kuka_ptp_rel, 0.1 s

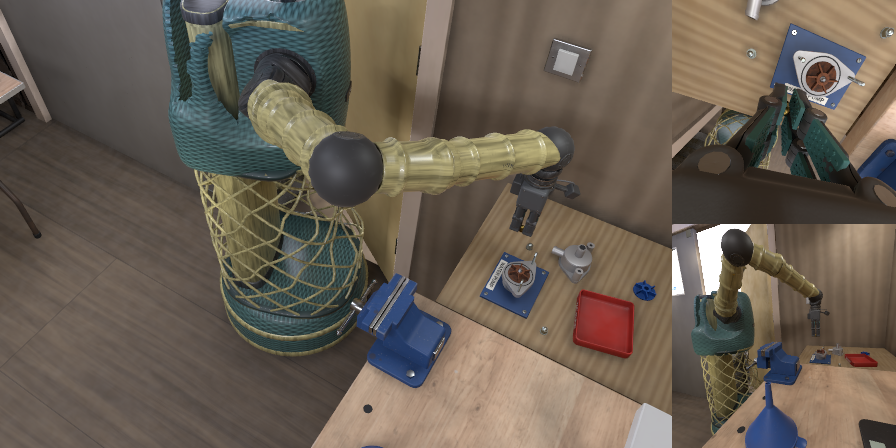R joints 136 52 39 113 -69 -70 -120, 675 -319 150, 0 0 -100, -26 -96 0, 7. Torso joints 613. Base. Camera 468 -1265 1199, -15 62 -77, 97 23 0

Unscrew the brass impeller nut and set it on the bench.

PTP_REL {A1 -1.19, A2 -1.73, A3 -0.71, A4 0.93, A5 -0.62, A6 2.54, A7 6.05}
GRIP(0.0)
